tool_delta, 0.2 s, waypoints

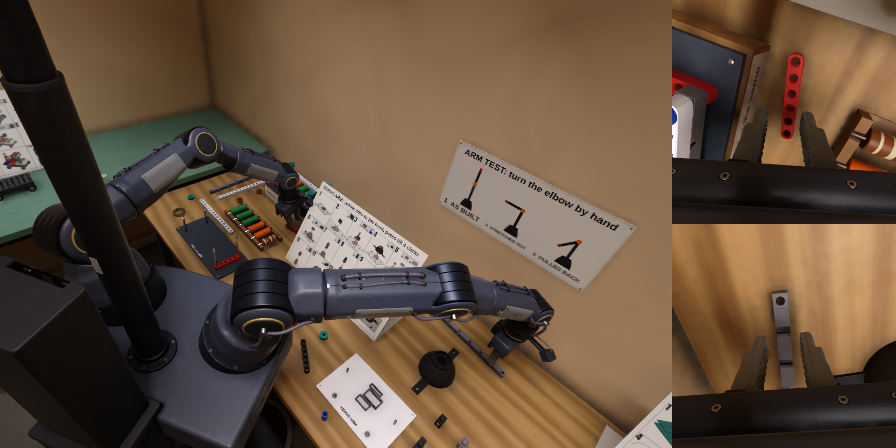R 526 884 514, 0 100 0, -81 0 -58, 30. L -72 880 1017, 12 98 16, -56 20 -80, 30. Base. Camera 930, 6 65 75, 100 -10 0

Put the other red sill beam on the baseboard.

R500500500500500500500 L500504511500500501500 B500500500
